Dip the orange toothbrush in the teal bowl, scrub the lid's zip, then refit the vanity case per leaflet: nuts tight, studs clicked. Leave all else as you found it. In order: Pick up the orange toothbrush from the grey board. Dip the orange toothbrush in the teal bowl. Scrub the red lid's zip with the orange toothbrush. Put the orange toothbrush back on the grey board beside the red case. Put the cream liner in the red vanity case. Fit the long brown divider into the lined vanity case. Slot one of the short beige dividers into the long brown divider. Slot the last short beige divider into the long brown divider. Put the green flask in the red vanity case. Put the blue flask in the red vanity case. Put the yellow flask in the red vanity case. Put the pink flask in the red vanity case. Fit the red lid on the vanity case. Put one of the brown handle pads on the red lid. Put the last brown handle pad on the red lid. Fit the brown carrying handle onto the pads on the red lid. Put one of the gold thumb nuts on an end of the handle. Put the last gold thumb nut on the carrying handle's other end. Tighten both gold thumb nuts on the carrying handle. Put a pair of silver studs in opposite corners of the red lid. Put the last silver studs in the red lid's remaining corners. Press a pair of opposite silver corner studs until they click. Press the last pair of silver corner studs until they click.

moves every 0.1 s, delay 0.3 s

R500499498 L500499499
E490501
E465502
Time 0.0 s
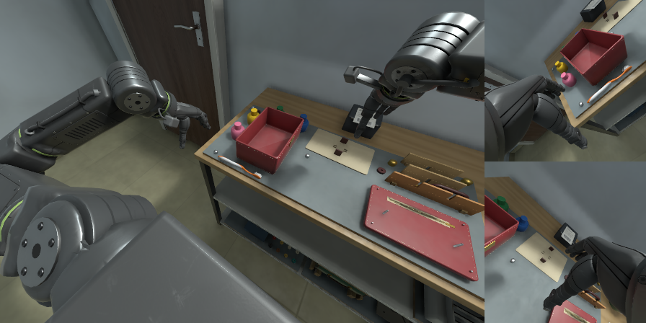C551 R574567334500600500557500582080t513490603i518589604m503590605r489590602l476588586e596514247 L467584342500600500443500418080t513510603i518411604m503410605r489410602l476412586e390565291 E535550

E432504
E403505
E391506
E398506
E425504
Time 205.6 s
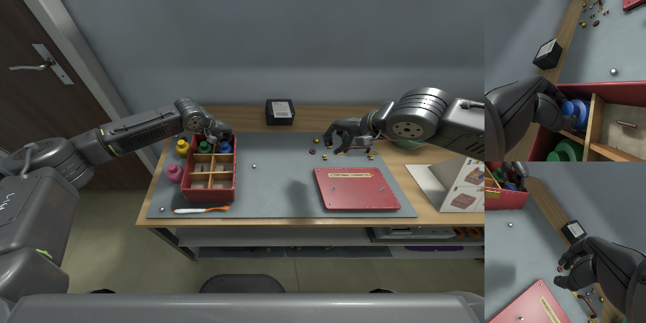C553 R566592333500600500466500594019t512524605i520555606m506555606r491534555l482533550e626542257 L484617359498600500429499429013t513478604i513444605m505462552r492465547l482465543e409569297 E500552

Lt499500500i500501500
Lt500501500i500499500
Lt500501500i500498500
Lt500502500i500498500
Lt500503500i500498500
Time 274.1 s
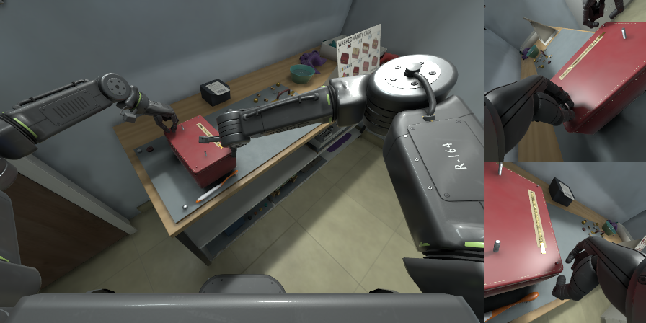C553 R496610346500600500510500600015t514520590i514558591m505536562r492534555l482533550e563539309 L437605366500600500417500444003t513469605i520453606m505453605r492466556l482467550e392554285 E500552

R501486499 L501486499
L501492499
hold
R501499499
hold
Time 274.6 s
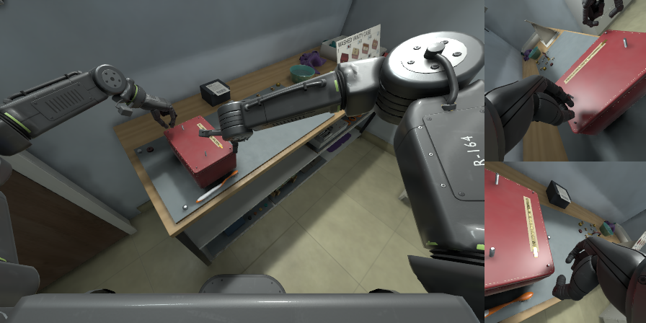C553 R496604346500600501510499600014t514520590i514558591m505536562r492534555l482533550e564532307 L437600366500600500417500444003t513469605i520453606m505453605r492466556l482467550e392552285 E500552

hold
hold
R516497499500497500500 L494497499500495500500t500502500i500498500m500498500
R532494499500495500500 L487494500500489500500t500508500i500492500m500492500
R549491499500492500500 L480492500500483500500t500513500i500487500m500487500
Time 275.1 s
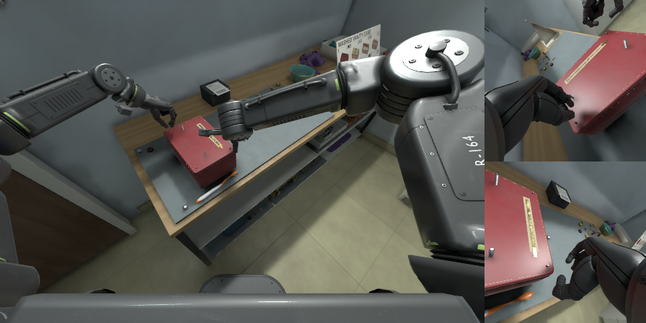C553 R496604346500600500510500600014t514520590i514558591m505536562r492534555l482533550e564532307 L437600365500600500417500444003t513469605i520453606m505453605r492466556l482467550e392552285 E500552

R559489499500490500500e559492479 L477491500501480500500t500516500i500484500m500484500
R564489498499488500500e564493472 L474493500501478500500
R566489499499488500500e563495467 L472494501500477500500
R566489499499488500500e561500463 L472497501500477500500
R566489499500488500500e558502459 L472501501500476500500
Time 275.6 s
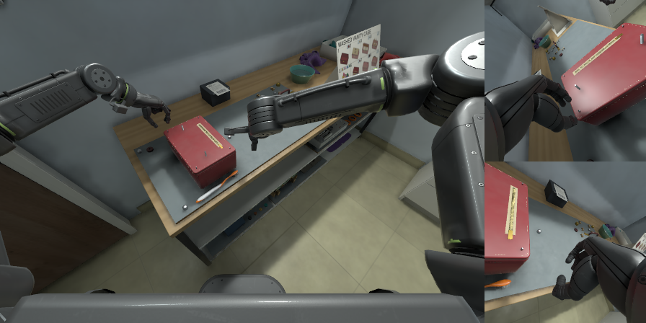C553 R512601346500600501500499600014t514520590i514558591m505536562r492534555l482533550e578530303 L430597366500600500429500429031t512482605i520438606m505438605r492466556l482467550e389551281 E500552

R566489498500488500500 L473510501501477500500
R565488498500488500500e550512454 L472521500500477500500
R565488499500488500500e545519454 L472535501500477500500e497506495
R564489499500489499500 L472545501500477500500e499510499
R558490499500490499500 L475548501501479501500e500510500
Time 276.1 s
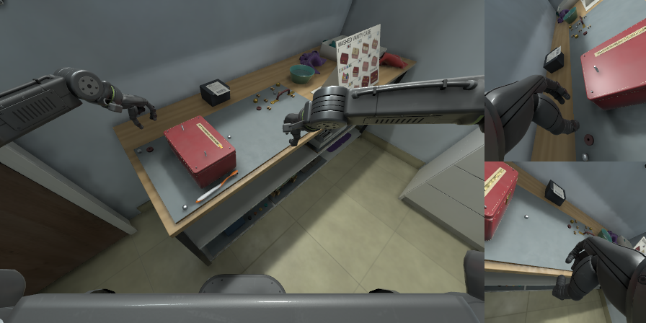C553 R540597346500600500482500598014t514520590i514558591m505536562r492534555l482533550e604529287 L418598367500600500458500409039t512487605i520435606m505435605r492466556l482467550e384549276 E500552

R548492499500491499500 L479544500501483501500
R531494499 L487529499501489501500
R516496499500497500500 L494515499
L498504499500498500500
hold
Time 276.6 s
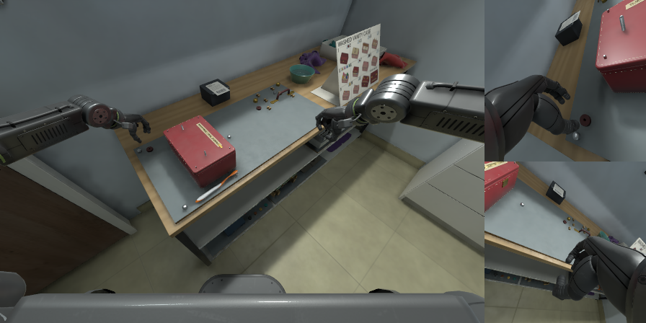C553 R564592346500600500467500595014t514520590i514558591m505536562r492534555l482533550e620536268 L407616368500600500486500401040t512487605i520435606m505435605r492466556l482467550e383553275 E500552

R500500499
hold
hold
hold
R499499499
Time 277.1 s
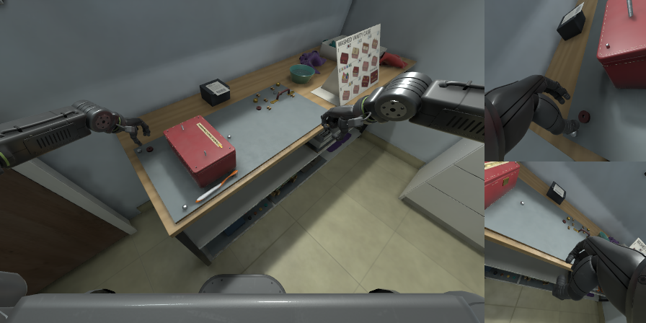C553 R567592346500600500466500594014t514520590i514558591m505536562r492534555l482533550e622537266 L406618367500600500489500401040t512487605i520435606m505435605r492466556l482467550e384554275 E500552

hold
hold
hold
L500511499
L499523499
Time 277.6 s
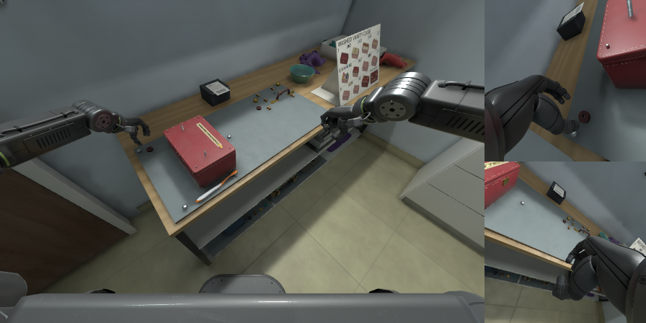C553 R566592346500600500466500594014t514520590i514558591m505536562r492534555l482533550e622537266 L406618368500600500489500401040t512487605i520435606m505435605r492466556l482467550e384554275 E500552

R500500499 L499529499
L500528499
L500524499
L501520499
L500513499
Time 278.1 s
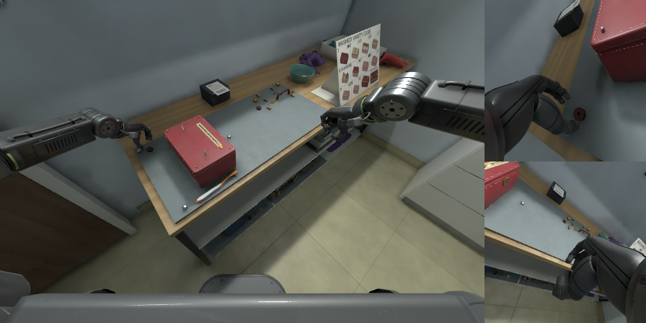C553 R566592346500600500466500594014t514520590i514558591m505536562r492534555l482533550e622537266 L406625368500600500489500401040t512487605i520435606m505435605r492466556l482467550e384556276 E500552

hold
hold
Lt500496500i500504500m500503500
Lt500494500i500506500m500505500
Lm500505500
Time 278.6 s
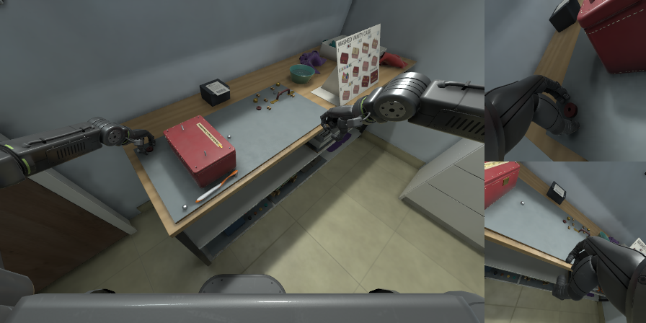C553 R566592346500600500466500594014t514520590i514558591m505536562r492534555l482533550e622537266 L406632368500600500489500401039t512487605i520435606m505435605r492466556l482467550e386560277 E500552

Lt500495500i500507500m500505500
L500500499t500496500i500507499m500505500
Lt500496500i500508499m500505500
Lt500496500i500507500m500505500
Lt500495500i500505500m500505500
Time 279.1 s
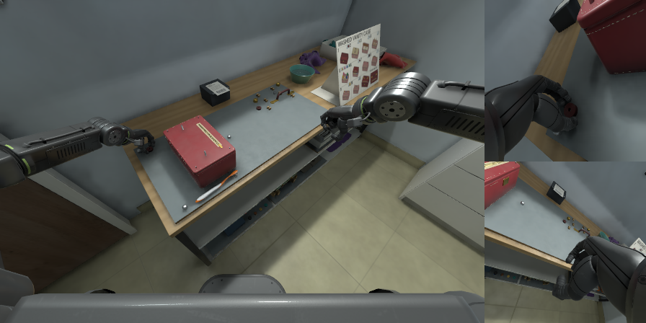C553 R566592346500600500466500594014t514520590i514558591m505536562r492534555l482533550e622537266 L406632368500600500489500401027t513480605i520440606m505441605r492466556l482467550e386560277 E500552

Lt500500499i499500500m500505500
Lt500500499m500505499
Lt500494499i499505499m500501499
Lt501488498i499507499m500502499r500500498l500500498
Lt501487498
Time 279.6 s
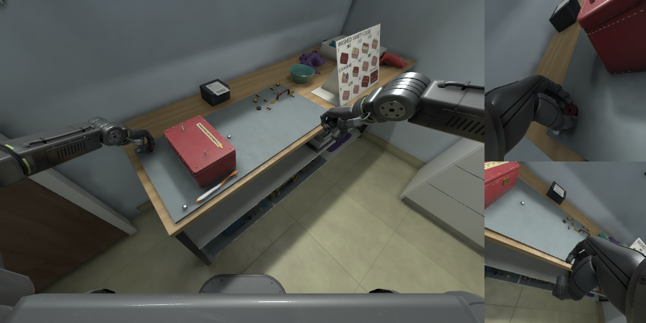C553 R566592346500600500466500594014t514520590i514558591m505536562r492534555l482533550e622537266 L406632368500600500489500401020t512479605i520446606m505447606r492466556l482467550e386560277 E500552

Li499508498m500504498r500500497
Ll501500498
Lr500500498
Lr500500498l501500498
hold
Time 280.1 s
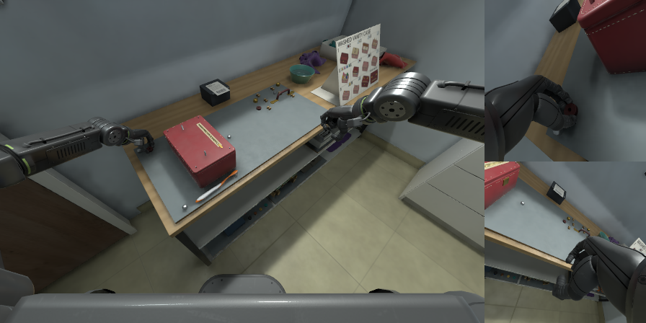C553 R566592346500600500466500594014t514520590i514558591m505536562r492534555l482533550e622537266 L406632368500600500489500401018t512477605i520446606m505447605r492466553l482467548e386560277 E500552

Li499507498r500500498l500500498
L501497499
L501490499r500500498l500500498
L502479499
L505466499e496486496
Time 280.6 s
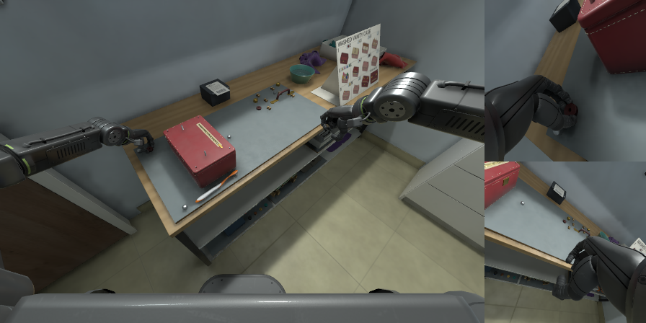C553 R566592346500600500466500594014t514520590i514558591m505536562r492534555l482533550e622537266 L406632368500600500489500401018t512478605i520446606m505447605r492466551l483467545e386560277 E500552

L511455499500502500500r499499498l500499499e497481498
L519445500500503500500
L526439501500505500500
L531438501500506500500
L539444501500508500500
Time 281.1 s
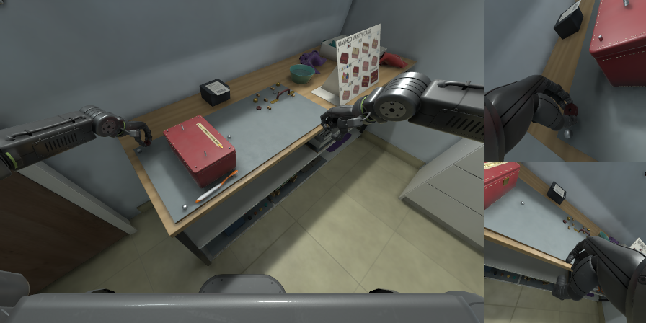C553 R566592346500600500466500594014t514520590i514558591m505536562r492534555l482533550e622537266 L408621368500600500488500401018t512478605i520447606m505447605r492466548l482467543e384556276 E500552

L549455501500509500500
L559469502500511500500e517487522
L565483503500512500500e522490527
L561495503500512500500e523494527
L550506502500510499500
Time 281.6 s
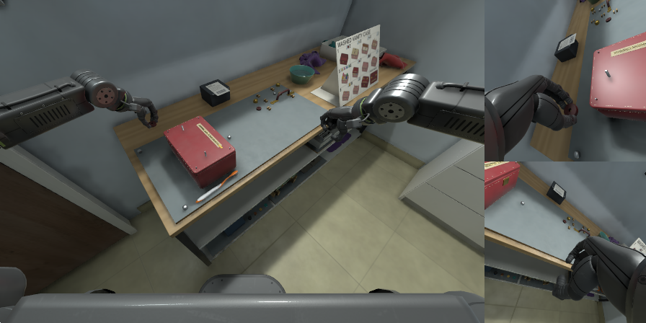C553 R566593346500600500466500594014t514520590i514558591m505536562r492534555l482533550e622537266 L424598369500600501478501402018t512478605i520447606m505447605r491465548l482466543e385549277 E500552

L533509501500506499500
L517507500500503499500
L506503499
hold
hold
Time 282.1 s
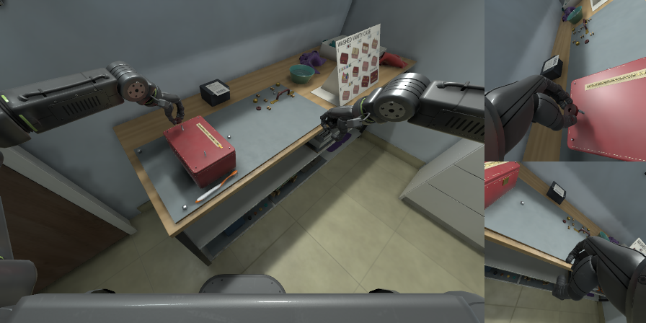C553 R566592346500600500466500594014t514520590i514558591m505536562r492534555l482533550e622537266 L445597370500600500465500406018t512478605i520447606m505447605r491465548l482466543e393546286 E500552

L500504499499500498500
L499509500498500496500
L499511500
L499511499498501498500
L500511499
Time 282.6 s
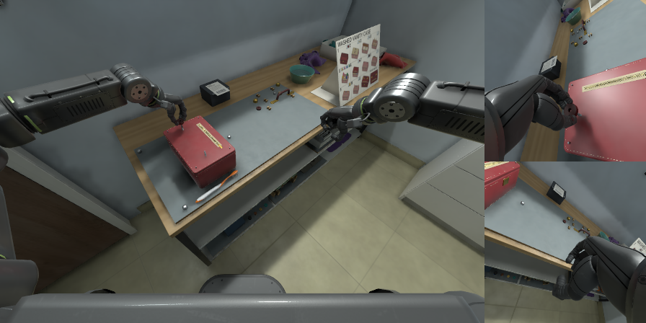C553 R566592346500600500466500594014t514520590i514558591m505536562r492534555l482533550e622537266 L446599370501600500464500407018t512478605i520447606m505447605r491465548l482466543e394547287 E500552

L500511499
L500513499
L500514499
L500510498
hold
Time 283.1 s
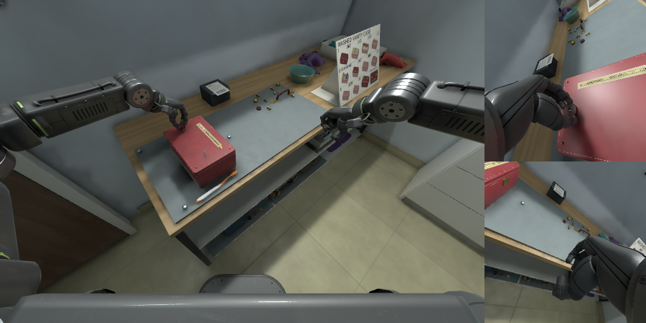C553 R566592346500600500466500594014t514520590i514558591m505536562r492534555l482533550e622537266 L446604370504600497464499407018t512478605i520447606m505447605r491465548l482466543e394549288 E500552

hold
hold
Lt502492498i499506498m500502499r500499500l500499500
Lt501497500i500502500m500501500
Lt500501500i500499500m500499500r500501500l500501500
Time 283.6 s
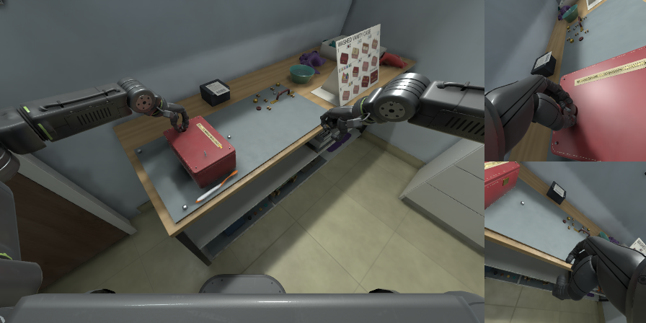C553 R566592346500600500466500594014t514520590i514558591m505536562r492534555l482533550e622537266 L446607370504600497464499407018t512478605i520447606m505447605r491465548l482466543e394551288 E500552

L500499499t500502500i500499500m500499500r500501500l500501500
Lt500502500i500498500m500498500
Lt500502500i500497500m500498500
Lt501505500i500493500m500495500r500500501l501500501
Lt501506500i499489499m500493500l501500503
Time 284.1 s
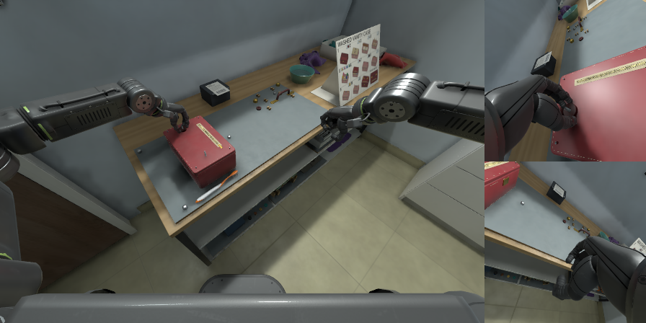C553 R566592346500600500466500594014t514520590i514558591m505536562r492534555l482533550e622537266 L446607370504600497464499407021t511479605i520445606m505445605r492466548l482467543e394551288 E500552

Li499493499r500499504l500501505
Lt501502499m500496500r500500504
Li500501500
hold
Lr500500502l501500501
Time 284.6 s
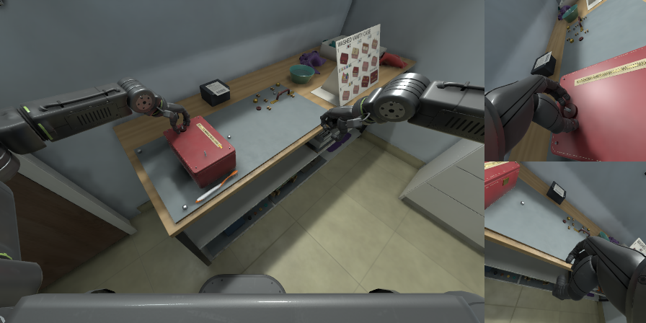C553 R566592346500600500466500594014t514520590i514558591m505536562r492534555l482533550e622537266 L446607370504600497464499407036t512485605i520435605m505438605r492466550l482467547e394551288 E500552

Ll501500501
Ll501500501
Lr500500502l500500501
L500497499
L500489499
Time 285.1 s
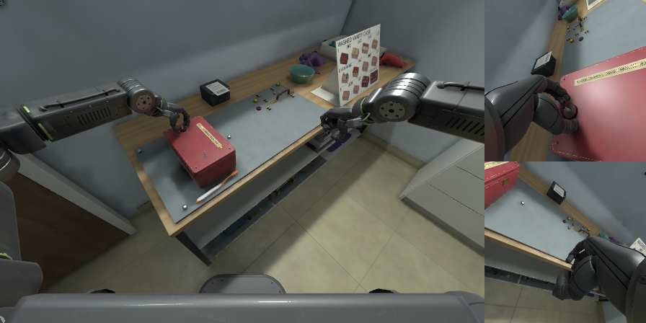C553 R566592346500600500466500594014t514520590i514558591m505536562r492534555l482533550e622537266 L446607370504600497464499407036t513485604i520437606m505437605r492466554l482468549e394551288 E500552

L500479499
L499468499e500485499
L500462499
L500470498
hold
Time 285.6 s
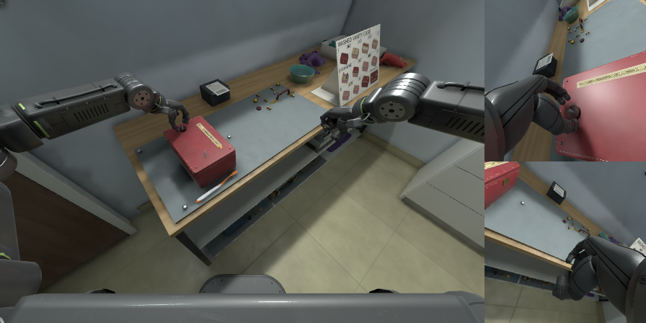C553 R566592346500600500466500594014t514520590i514558591m505536562r492534555l482533550e622537266 L446603370504600497464499407036t513485604i520437606m505437605r492466555l482468550e394550288 E500552

hold
hold
hold
Rt500499501i500501502m500500501 L500499499
Rt500495507i500508509m499501510
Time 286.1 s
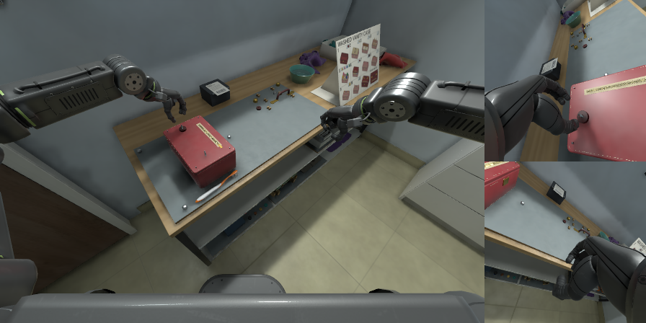C553 R566592346500600500466500594014t514520590i514558591m505536562r492534555l482533550e622537266 L446594370504600497464499407036t513485604i520437606m505437605r492466555l482468550e394545287 E500552

Rt500484514i501519514m499512529
Rt500475513i504526511m499537540
Rt500474506i505519505m501549532
Rt498484500i504511499m501540515
Rt498493498i503504499m501523502
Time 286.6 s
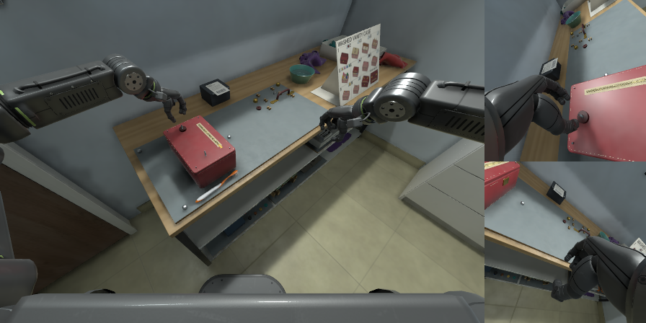C553 R566592346500600500466500594033t514511601i514572603m504540582r492534555l482533550e622537266 L446594370504600497464499407036t513485604i520437606m505437605r492466555l482468550e394545287 E500552

hold
hold
Rt500499500
R506504498500502500500t500510501i500495501m500495500 L494499494
R517511498500505500500t500516501i500489501m500489500 L485498485501499501500
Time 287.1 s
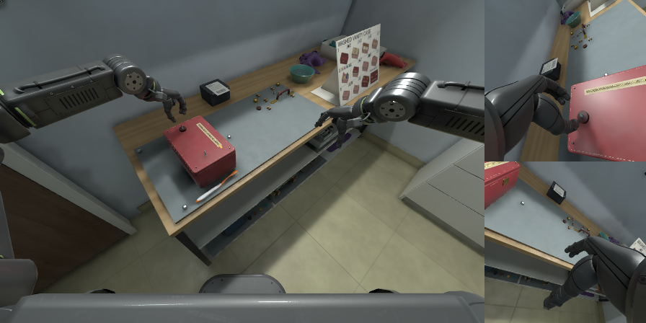C553 R566592346500600500466500594080t512490603i520589604m505589605r492534555l482533550e622537266 L446594370504600497464499407036t513485604i520437606m505437605r492466555l482468550e394545287 E500552

R529520497500508500500t500515501i500488501m500488500e509517487 L474498474
R540528496500511499500t500512500i500489500m500488500 L464497464501499501500
R546533495500512499500i500489500m500488500 L458497458501499502500
R550535495500513499500t500507500i500490500m500489500 L455497456
R550536496500514500500t500507500i500499500m500499500l501500499 L458497458500499502500
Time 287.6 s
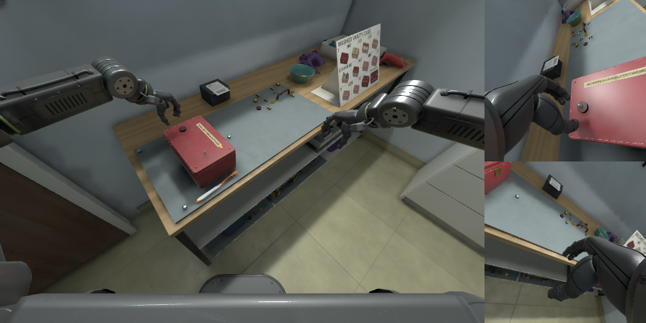C553 R573597345500600500472500596061t513504604i520577606m505578605r492534555l482533550e623539264 L441593365503600498464500407036t513485604i520437606m505437605r492466555l482468550e390545283 E500552

R551536496500514500500t500502500i500499500m500499500l501500500 L463498463
R547533496500513500500i500499500m500498500 L473498473500500501500
R541529497500511499500t500503499i500495499m500495499r500500498l500500499 L485499484
R530521498500508499500t500501500i500497500m500497500r499500500l500501500
R517512498t500504500m500498500
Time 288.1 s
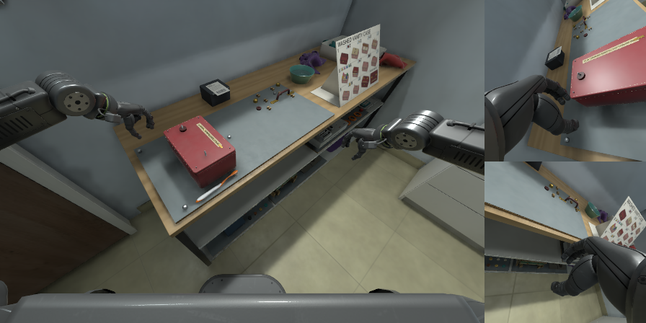C553 R594612344499600500491500600044t513513605i520569606m505569606r492534555l482533550e627548256 L424592349501600500466500406036t513485604i520437606m505437605r492466555l482468550e378547264 E500552

Rt500499500m500501500r500500501l500500501 L499500499
hold
R500499499t500498500m500501500
hold
hold
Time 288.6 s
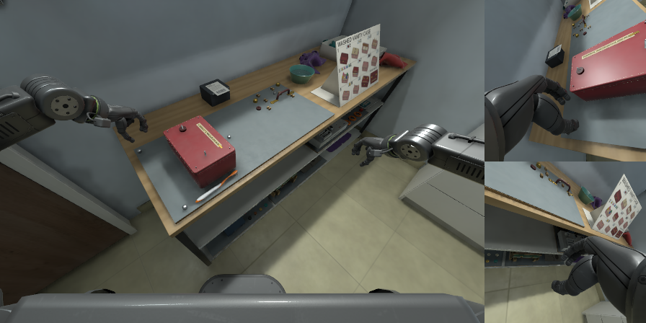C553 R603619344500600499500501600038t513515604i520566606m505565605r492534555l482533550e628550254 L421592346500600500465500406036t513485604i520437606m505437605r492466555l482468550e376548259 E500552

hold
B501498503
B505492514
B511483529
B517475544
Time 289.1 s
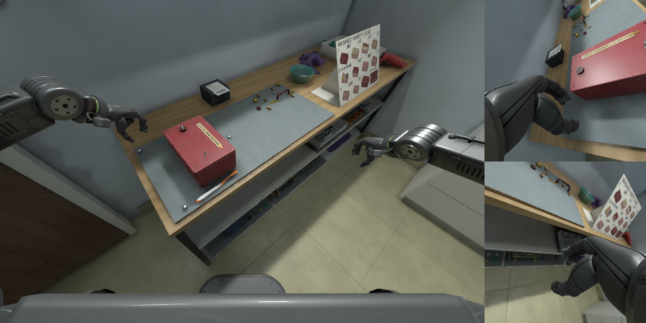C553 R603619344500600499500501600040t512513604i520566606m505566605r492534555l482533550e628550254 L421592346500600500465500406036t513485604i520437606m505437605r492466555l482468550e376548259 E500552

B522469556
B525464565
B528461570
B528460572
B527462570
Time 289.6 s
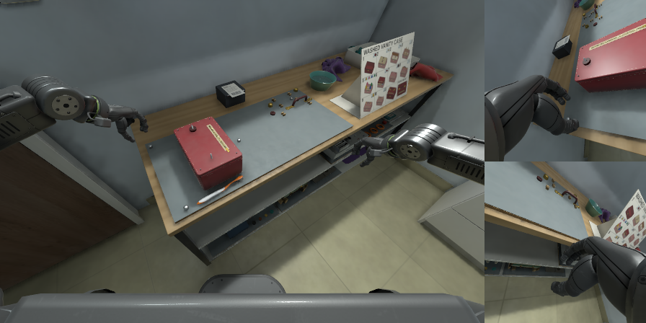C553 R603619344500600499500501600040t512513604i520566606m505566605r492534555l482533550e627550250 L421592346500600500465500406036t513485604i520437606m505437605r492466555l482468550e375548261 E500552

B525465564
B522470555
B516476543
B510484528
B505492513
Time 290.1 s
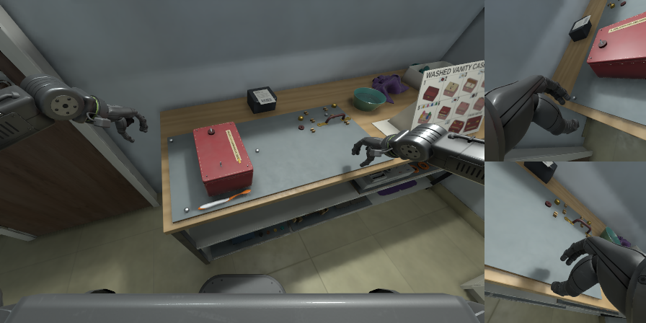C553 R603619344500600499500501600040t512513604i520566606m505566605r492534555l482533550e626550250 L421592346500600500465500406036t513485604i520437606m505437605r492466555l482468550e374548260 E500552

B502494509
B501487519
B502477535
B504467549
B505460560
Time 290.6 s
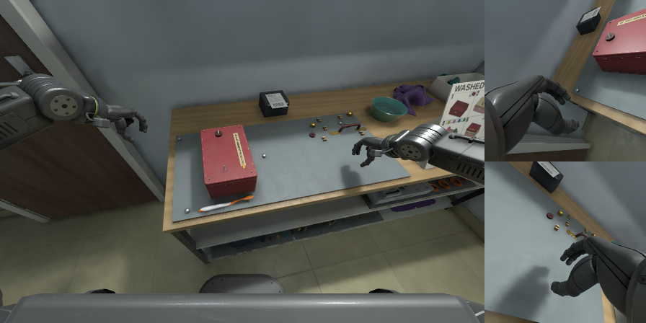C553 R603618344500600499500501600040t512513604i520566606m505566605r492534555l482533550e628550253 L421592346501600500465500406036t513485604i520437606m505437605r492466555l482468550e376548260 E500552

B506455567
B507452571
B507452571
B507455568
B506460561
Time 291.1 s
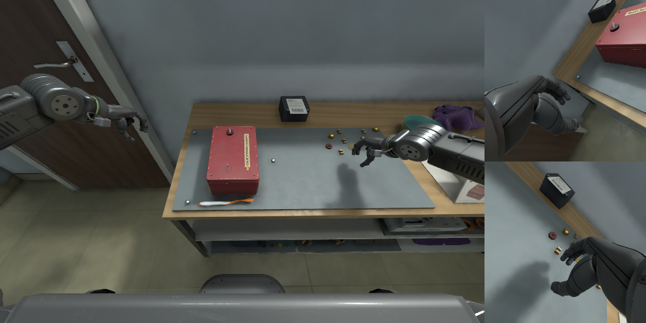C553 R603619344500600499500501600040t512513604i520566606m505566605r492534555l482533550e626550250 L421592346500600500465500406036t513485604i520437606m505437605r492466555l482468550e374548262 E500552

B504466550
B503475537
B502486522
hold
hold
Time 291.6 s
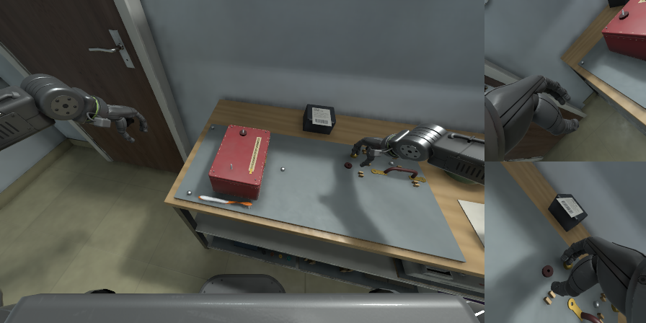C553 R603619344500600499500501600040t512513604i520566606m505566605r492534555l482533550e626550252 L421592346500600500465500406036t513485604i520437606m505437605r492466555l482468550e374548260 E500552

hold
hold
hold
hold
hold
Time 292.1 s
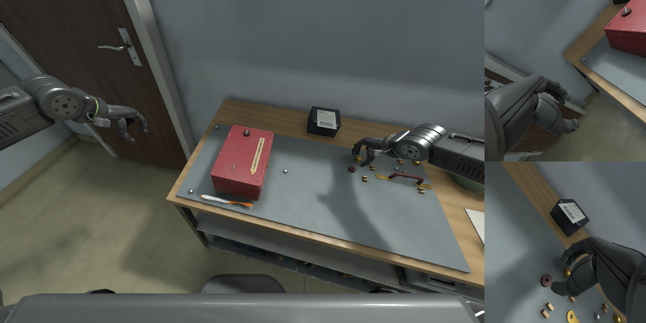C553 R603619344500600499500501600040t512513604i520566606m505566605r492534555l482533550e628550254 L421592346500600500465500406036t513485604i520437606m505437605r492466555l482468550e376548259 E500552

hold
R500499498
R501499497501501500500
R501499497
hold
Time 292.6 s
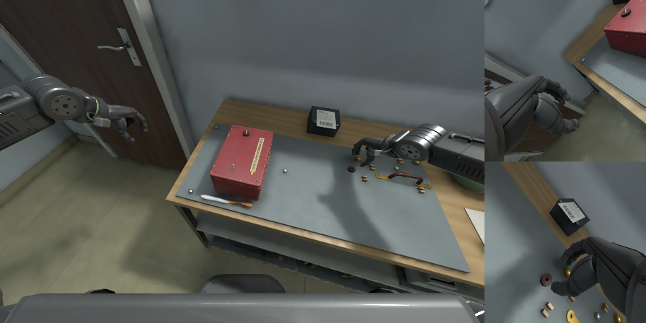C553 R603619344500600499500501600040t512513604i520566606m505566605r492534555l482533550e628550254 L421592346500600500465500406036t513485604i520437606m505437605r492466555l482468550e376548259 E500552

hold
R500499499
hold
hold
R500511498
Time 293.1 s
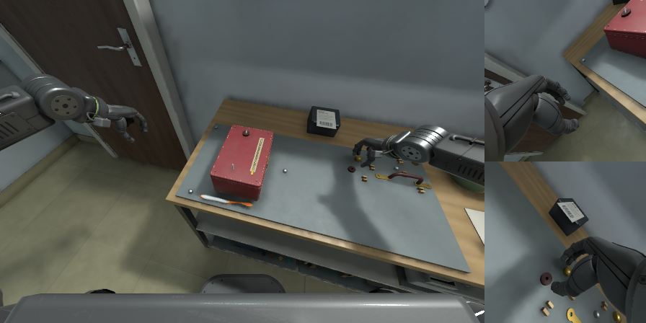C553 R603619343500600500500500600040t512513604i520566606m505566605r492534555l482533550e628550253 L421592346500600500465500406036t513485604i520437606m505437605r492466555l482468550e376548259 E500552

R501522498
R501529498
R501527498
R500524499e498509508 Le500500502
R499520499
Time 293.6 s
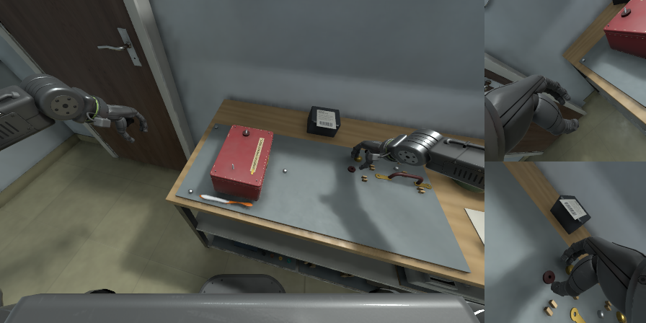C553 R604623343500600500500500600040t512513604i520566606m505566605r492534555l482533550e628551254 L421592346500600500465500406036t513485604i520437606m505437605r492466555l482468550e376548259 E500552

R500513499
hold
hold
Rt500503500i500496500m500497500
Rt500505500i500494500m500495500
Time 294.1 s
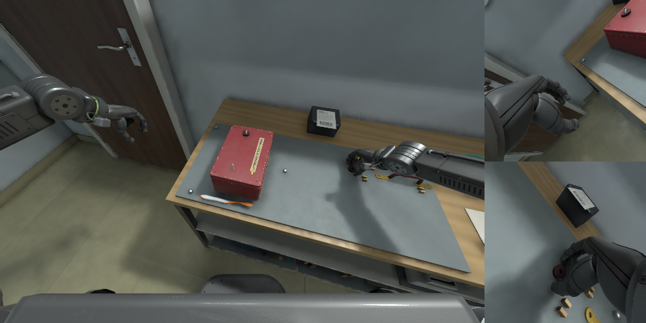C553 R604632343500600500500500600040t512513604i520566606m505566605r492534555l482533550e627554256 L421592346500600500465500406036t513485604i520437606m505437605r492466555l482468550e376548259 E500552

R499500499m500495500
Rt500504500i500494500m500495500
Rt500504500i500494500m500495500
R500500499i500494500m500495500
Rt500504500i500493499m500495500
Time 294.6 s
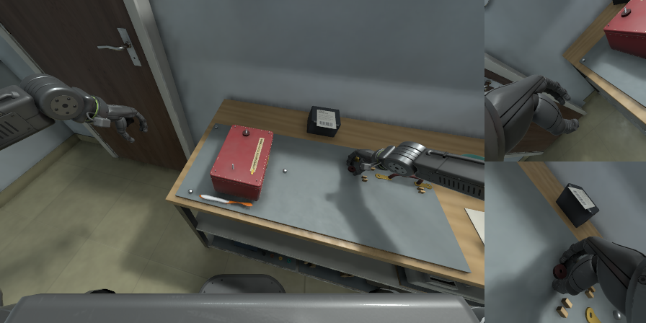C553 R604632343500600500500500600031t513517604i520561606m505561605r492534555l482533550e627554257 L421592346500600500465500406036t513485604i520437606m505437605r492466555l482468550e376548259 E500552

Rt500504500i500493499m500495500
Rt500504500i500493499m500495500
Rt500501500i500498500m500499500
Rt500506499i499497499m500498499r500500499l500500499
Rt501510498i499496499m500496498r500500497l500500498
